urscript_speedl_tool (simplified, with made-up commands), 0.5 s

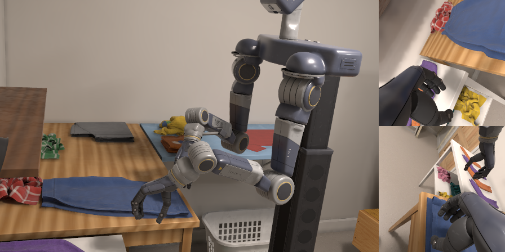R 50 586 1374, -3 100 2, -17 2 -98, 40, tips 15 19 124, 21 74 125, 4 74 125, -13 75 121, -28 77 109. L -61 586 1101, -12 98 -15, 96 8 -26, 40, tips 14 -20 124, 21 -74 125, 4 -74 125, -12 -75 122, -27 -77 109. Base. Camera 1493, 2 27 96, 100 -9 0

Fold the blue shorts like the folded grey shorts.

right: speedl(in_tool([-0.063, -0.079, 0.011, -0.04, 0.06, 0.56]), a=5)
right: rq_move(149)
right: set_thumb([0.000, 0.000, 0.000])
right: set_index([0.000, 0.000, 0.000])
right: set_middle([0.000, 0.000, 0.000])
right: set_ring([0.000, 0.000, 0.000])
right: set_little([0.000, 0.000, 0.000])
left: speedl(in_tool([0.091, 0.029, -0.011, -0.04, 0.09, -0.25]), a=5)
left: rq_move(149)
left: set_thumb([0.000, 0.000, 0.000])
left: set_index([0.000, 0.000, 0.000])
left: set_middle([0.000, 0.000, 0.000])
left: set_ring([0.000, 0.000, 0.000])
left: set_little([0.000, 0.000, 0.000])
set_base([0.000, 0.000, 0.000])
